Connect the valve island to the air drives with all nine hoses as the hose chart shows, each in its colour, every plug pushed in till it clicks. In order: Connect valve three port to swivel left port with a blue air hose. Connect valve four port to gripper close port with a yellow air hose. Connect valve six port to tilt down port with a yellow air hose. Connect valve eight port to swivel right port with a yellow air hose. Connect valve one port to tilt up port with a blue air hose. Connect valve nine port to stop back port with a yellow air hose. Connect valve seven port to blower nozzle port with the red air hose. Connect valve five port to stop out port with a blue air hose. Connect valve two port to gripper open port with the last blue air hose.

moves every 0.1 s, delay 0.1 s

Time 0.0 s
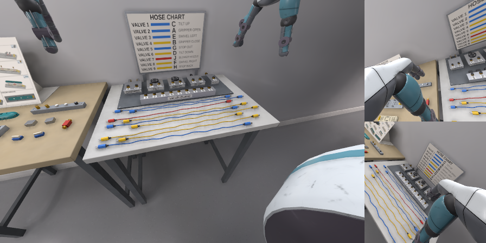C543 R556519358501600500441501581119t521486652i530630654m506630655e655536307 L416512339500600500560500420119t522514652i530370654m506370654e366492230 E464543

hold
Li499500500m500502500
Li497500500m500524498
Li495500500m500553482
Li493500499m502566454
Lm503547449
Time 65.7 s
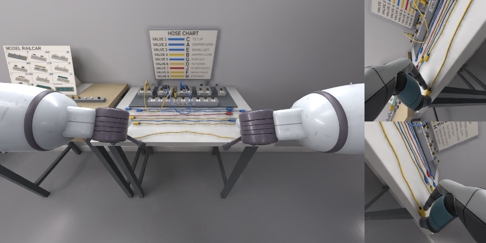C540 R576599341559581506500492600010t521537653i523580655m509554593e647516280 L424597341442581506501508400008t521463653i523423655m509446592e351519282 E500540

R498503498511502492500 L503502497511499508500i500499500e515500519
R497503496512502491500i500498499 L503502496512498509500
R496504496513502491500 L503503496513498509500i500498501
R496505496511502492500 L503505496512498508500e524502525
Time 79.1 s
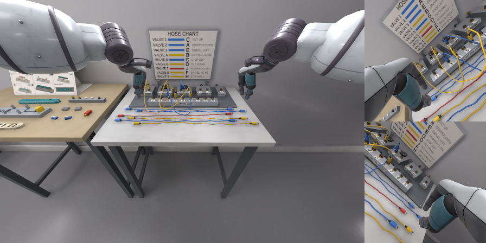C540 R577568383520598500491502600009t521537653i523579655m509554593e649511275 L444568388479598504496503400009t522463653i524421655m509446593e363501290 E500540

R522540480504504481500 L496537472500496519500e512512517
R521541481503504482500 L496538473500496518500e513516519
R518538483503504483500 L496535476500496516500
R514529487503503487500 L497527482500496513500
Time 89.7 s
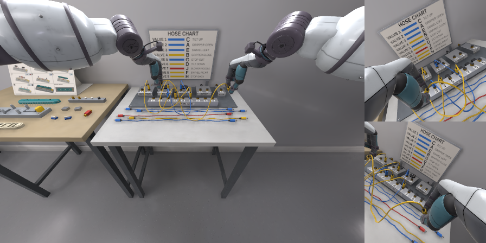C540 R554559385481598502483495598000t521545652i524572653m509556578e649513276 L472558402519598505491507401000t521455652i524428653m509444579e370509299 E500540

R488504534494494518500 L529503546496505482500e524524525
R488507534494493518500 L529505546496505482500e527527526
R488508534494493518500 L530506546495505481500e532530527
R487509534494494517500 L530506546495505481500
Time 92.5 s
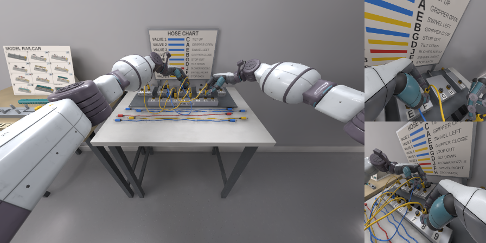C540 R538583418433569473463501593000t522545652i524572653m509556578e625546304 L505579448569569477474493404000t519455652i524428654m509444579e426546328 E500540

hold
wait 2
R500501501 L500501500
Re499496502 L500502499
R500503500 L500503499
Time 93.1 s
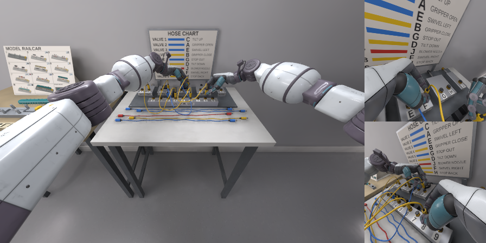C540 R538583419433569473463501593000t522545652i524572653m509556578e625546304 L505580448569569477474493404000t519455652i524428654m509444579e426546328 E500540

R500503500 L500504500
R500505500 L501504500
R500505501 L501505500
R500505501 L500505500
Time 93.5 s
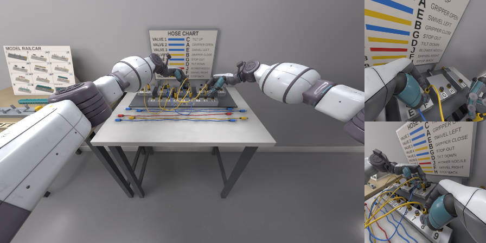C540 R538585419433569473463501593000t522545652i524572653m509556578e625545305 L505581448569569477474494404000t519455652i524428654m509444579e425547328 E500540

R500505500 L500506500
hold
R500504501
hold
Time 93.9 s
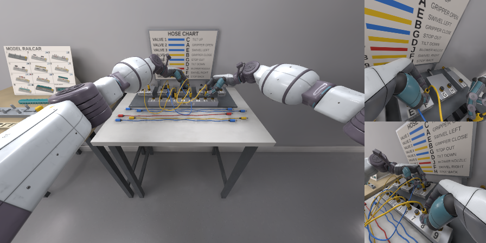C540 R538585419433569473463501593000t523545652i524572653m509556578e625546305 L505582448569569477474494404000t519455652i524429654m509444579e425548328 E500540

hold
hold
R500504500501500499500t504522491i504478491 L501505502497500502500t505476491i504523491
R499505499503500498500t504526489i504475489 L502506502496500503500t506472489i505527488
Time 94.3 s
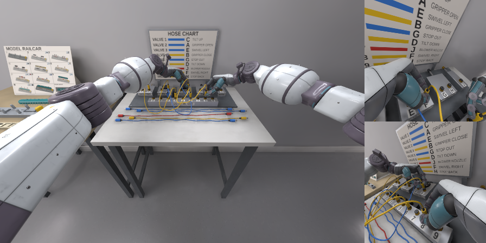C540 R538585419433569473463501593000t523545652i525572653m509556578e625546305 L505582448569569477475493404000t519455652i524429654m509444579e425547328 E500540

R500507500t504527489i504474489 L502508502497500502500i505527488
R500509501 L501510502t506471488
R500511501500500499500 L500512502i504527487
R499511502i500474488 L500513502
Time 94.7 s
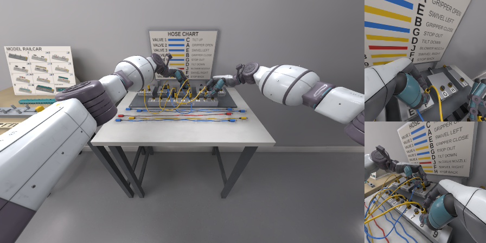C539 R538586419434571475463499593000t524545652i530571654m509556578e625546305 L506583449567570475475490404000t520455652i526429654m509444579e430546329 E500540

R498512502 L500514502
R499514503 L501516502
R500515503 L501518502
R500516502 L501519502
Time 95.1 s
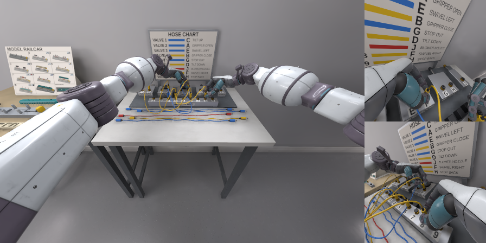C539 R538587419434571476463498593000t524545652i524571653m509556578e625547305 L506584449567570475475490404000t520455652i526429654m509444579e430547329 E500540

Rt502527489
hold
hold
hold
R500508502 L502509502
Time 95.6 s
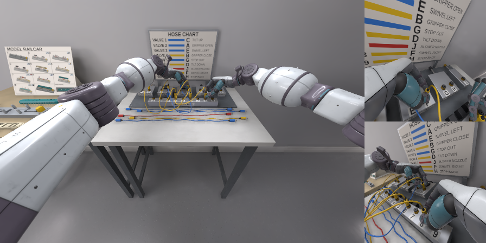C539 R538588419434571476463498593000t523545652i524571653m509556578e625548305 L505584449567570475475490404000t520455652i526429654m509443578e431547329 E500540

R500504502t502521492i504480492 L502505502t504472489i503527488
R500504501t500507498i501493498 L501504502t504479492i502519492m500502503
R500504501t501500500i499500500 L501504501t502495498i499504498m500500507
Ri499501500 Lt501506501i498493501m500502512
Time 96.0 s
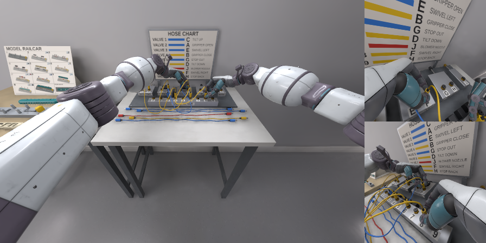C539 R538587419435571475463499593000t523544652i525572654m509556578e625547304 L505584449567570475475489404000t520456652i526429654m509445580e430547329 E500540

Rt501500500 Lt502507501i498491501m500501507
Rt500500499i500501500 Lt502507501i498491501m500500507
Rt499498499i500502499 Lt501505501i499496501m500500504
Li499500500
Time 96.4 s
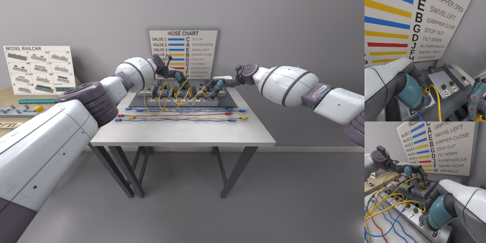C540 R538588418435571475463499593003t524542653i524573654m509556578e625547304 L506585449567570475475489404008t522462653i524421655m509446589e430547328 E500540

R501499500i500501500
R503496501i500499500 L498497501
R506492503t500498501i500500501m500499504 L495493502501500500500t499498500
R511485504t499498501i499502501m500499507e500490502 L491485501502500500500
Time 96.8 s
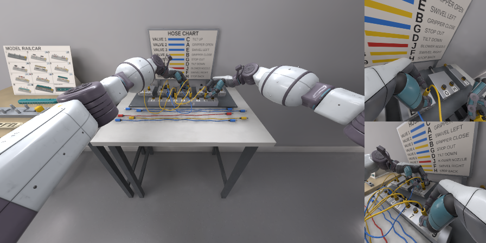C540 R538587419435572475463499593005t523541652i524575653m509556578e625547304 L505584449567570475475489404011t522465654i523421655m509446593e430547328 E500540

R514477505t499498501i499503501m500499509 L487477500502500500500t499497499
R516469506i499503501 L484469498502500500500e481483498
R517466506t499499501m499501504 L483464495
R517463504500500498500m499500503 L481463491501500502500
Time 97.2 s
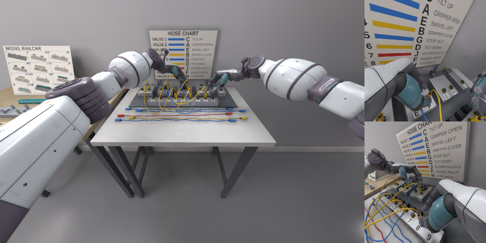C540 R544578421435571475463499593008t522538653i523578655m509554587e626542304 L500575449567571477475492403009t521462653i523421655m509446593e424543327 E500540

R516466501501500496500m500500503 L479467486501500504500
R513474493502502492500m500500503e511475491 L473475479501499508500t500501500
R509486485502503488500e517473484 L468487473502499512500
R506493479503504485500m500500502e520472480 L465495468503499515500
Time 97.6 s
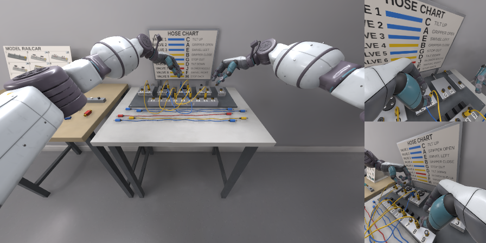C540 R551564420441577477465501594009t521537654i523579655m509555591e630531300 L489561441560577480477492403009t521463653i523421655m509446593e403532321 E500540

R506498476504504483500 L463500465503498517500e451474477
R506500475504504482500 L463502465503498518500e456471475
R506500476504505482500 L463501465503498518500
R506501476504505482500 L463502465503498518500
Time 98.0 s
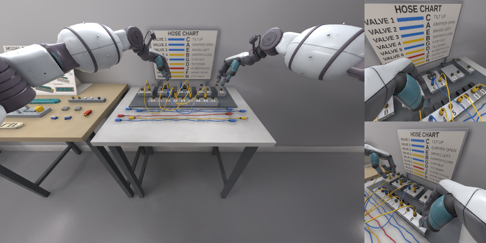C540 R555564410460591486472503596009t521537654i523579655m509555593e637519292 L472562427539591486483493402009t521463653i523421655m509446593e382521311 E500540

R505501476504504482500 L462503465503499518500
R504501476504504482500 L463503466503499519500e473478475
R505502476503505481500 L463503466503498519500
R506502475503505481500 L464503465503498519500
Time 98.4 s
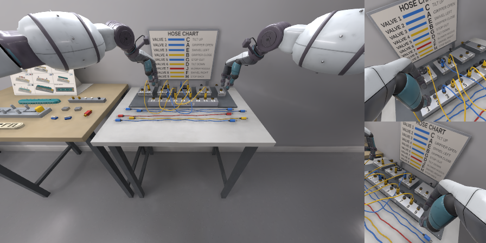C540 R558564400485599494480503598009t521537654i523579655m509555593e641511286 L454563412514599493488495401009t521463653i523421655m509446593e369512299 E500540

R505501476503504482500 L463503466503498519500
R504504476503504482500e498483496 L463507467502498519500e481488478
R504509477503505481500e495483499 L465510468502497519500e483490480
R504518479503505481500e493489504 L468518470503497518500e487495484
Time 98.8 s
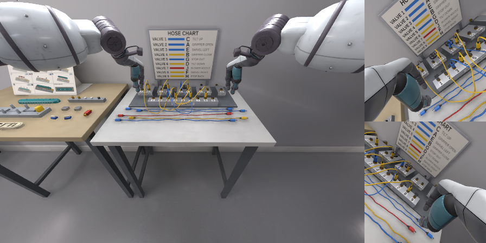C540 R562566390511599500488502599009t521537654i523579655m509555593e641504283 L437566397488599499493498400009t521463653i523421655m509446593e360508289 E500540

R504528480503505481500e491496509 L470527472503498518500
R503535482503505481500e489499513 L472534474502498519500
R503541482503505482500e485501517 L473536476502497518500
R503542483503504483500e482504520 L474536477502498517500
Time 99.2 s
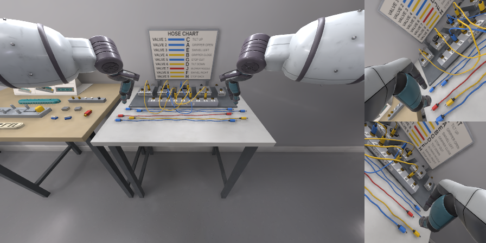C540 R565578381537593504495498600009t521537654i523579655m509555593e637504288 L423577385462593503497502400009t521463653i523421655m509446593e355510283 E500540

R503538484502504483500e482505521 L476534478502498516500
R501529488502503487500e483505519 L483525483502498513500
R501520492501502492500e488505513 L489517490501499508500
R501511496500501496500e493502507 L495508496500500504500
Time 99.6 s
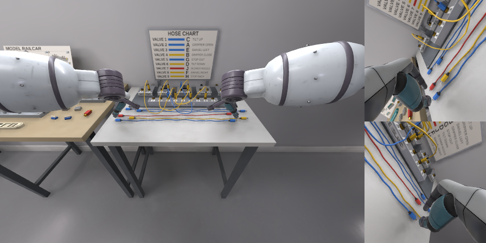C540 R566590376554584505499494600009t521537654i523579655m509555593e632505293 L414589376446584505499505400009t521463653i523421655m509446593e353513282 E500540

hold
hold
hold
R500507500499502500500 L500507500500498500500
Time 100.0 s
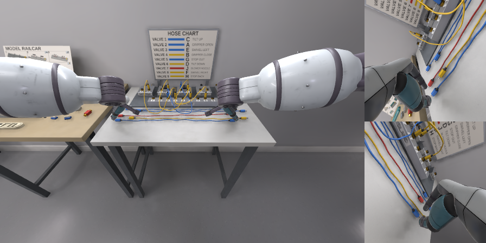C540 R567592375557582505500494600009t521537654i523579655m509555593e630506295 L412590375443582505499505400009t521463653i523421655m509446593e353514282 E500540

R501514500 L500514500
R501514497500502500500 L500516497
R500510492 L500511493500499501500
R500506489 L500506489
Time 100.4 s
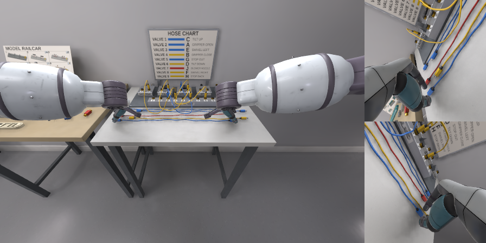C540 R567597373557582503503495600009t521537654i523579655m509555593e630508296 L412596374443582504501505400009t521463653i523421655m509446593e353516283 E500540

R501505489 L500505488
R500505493 L500505492
R499504497 L500504497
hold
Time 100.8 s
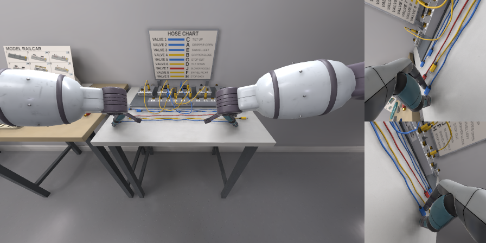C540 R567599370557582503503494600008t520538653i523579655m509555593e631510296 L413597371442582504501505400009t521463653i523421655m509446593e352517283 E500540

Rt502498500 Lt501500501
Rt503497500 L499502500
Rt502503500i501496500 Lt501498500i500503500
Ri501494500 Lt501495500i500504500
